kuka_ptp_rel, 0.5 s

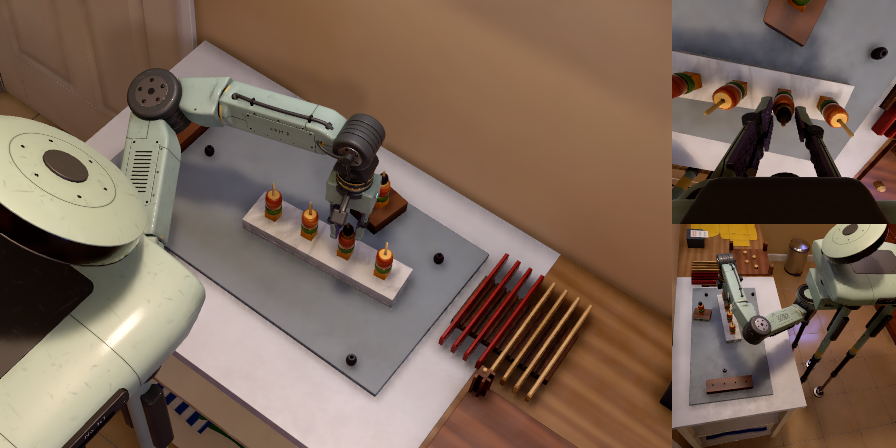R joints -40 104 73 115 -110 -99 -95, 615 -145 131, 0 0 -100, 28 -96 0, 29. Torso joints 593. Base. Camera -278 -679 1649, 48 30 -82, 60 -80 6

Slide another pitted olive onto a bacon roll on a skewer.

PTP_REL {A1 1.45, A2 3.98, A3 -3.87, A4 -4.85, A5 -4.16, A6 -3.61, A7 1.09}
GRIP(33.8)
SET_torso({t1 -0.9})
